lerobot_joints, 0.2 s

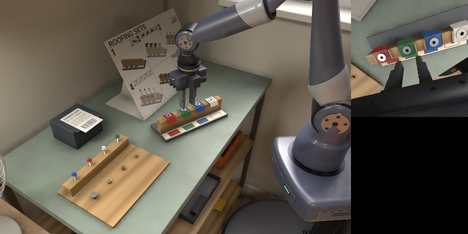R joints 26 28 91 0 60 35, 439 -187 108, 0 0 -100, -88 -48 0, 28. Torso joints 455. Base. Camera 554 616 672, -8 -79 -61, -100 9 1
{"j1.pos": 26.2, "j2.pos": 28.3, "j3.pos": 91.5, "j4.pos": -0.1, "j5.pos": 60.4, "j6.pos": 35.3, "grip.pos": 25, "t1.pos": 454.9, "forward.pos": 0.0, "left.pos": 0.0, "turn_left.pos": 0.0}

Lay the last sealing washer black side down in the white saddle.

{"j1.pos": 19.9, "j2.pos": 30.7, "j3.pos": 87.6, "j4.pos": 0.2, "j5.pos": 61.8, "j6.pos": 41.5, "grip.pos": 25, "t1.pos": 454.9, "forward.pos": 0.0, "left.pos": 0.0, "turn_left.pos": 0.0}
